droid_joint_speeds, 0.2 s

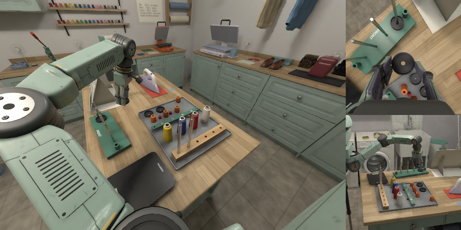R joints -36 118 86 78 79 102 77, 808 -9 1040, 14 24 -96, 87 -49 0, 56. Torso joints 618. Base. Head -24 40. Camera 234 -34 1357, 70 -31 -64, -40 -91 0

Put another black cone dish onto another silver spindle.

[-0.51, 0.08, -0.15, -0.04, -0.04, 0.07, 0.35, 0.61, 0.000, 0.000, 0.000, 0.00, 0.00, 0.00]
